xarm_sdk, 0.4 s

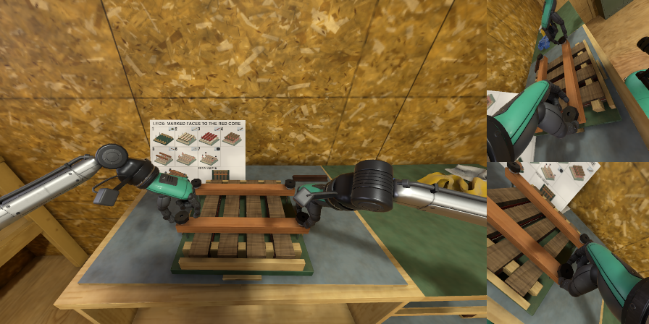R 430 -164 513, 0 1 -100, 98 18 0, 15, tips 17 28 124, 14 72 125, 6 45 63, -10 43 56, -22 42 51. L 435 162 514, 0 1 -100, -24 97 1, 29, tips 15 -17 124, 15 -78 125, 6 -43 74, -10 -40 66, -21 -39 59. Base. Head 0 26. Camera 135 0 870, 85 0 -52, 0 -100 0
right.set_servo_cartesian([430.5, -163.8, 512.9, -180.0, -0.7, 100.5])
right.set_gripper_position(134)
right.move_thumb(17.3, 28.0, 123.8)
right.move_index(14.2, 71.5, 124.7)
right.move_middle(6.3, 44.7, 63.0)
right.move_ring(-10.1, 43.2, 55.6)
right.move_little(-21.8, 42.0, 50.8)
left.set_servo_cartesian([434.6, 161.9, 514.1, 179.5, 0.3, -166.2])
left.set_gripper_position(253)
left.move_thumb(15.4, -16.9, 124.0)
left.move_index(14.7, -77.6, 125.3)
left.move_middle(6.1, -43.3, 74.0)
left.move_ring(-9.7, -40.2, 65.7)
left.move_little(-21.1, -39.3, 59.4)
base.move(0.0, 0.0, 0.0)
head.move(0.0, 25.9)

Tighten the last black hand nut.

right.set_servo_cartesian([429.7, -162.3, 512.0, -179.8, -0.6, 100.2])
right.set_gripper_position(1)
right.move_thumb(26.0, 59.9, 110.8)
right.move_index(19.1, 41.8, 113.8)
right.move_middle(6.3, 44.4, 63.1)
right.move_ring(-10.2, 43.5, 55.4)
right.move_little(-21.4, 42.0, 50.8)
left.set_servo_cartesian([434.1, 161.9, 513.8, 180.4, 0.6, -142.8])
left.set_gripper_position(239)
left.move_thumb(16.0, -18.8, 123.6)
left.move_index(14.6, -77.0, 125.1)
left.move_middle(6.1, -43.4, 74.1)
left.move_ring(-9.8, -40.1, 65.4)
left.move_little(-21.4, -39.5, 58.6)
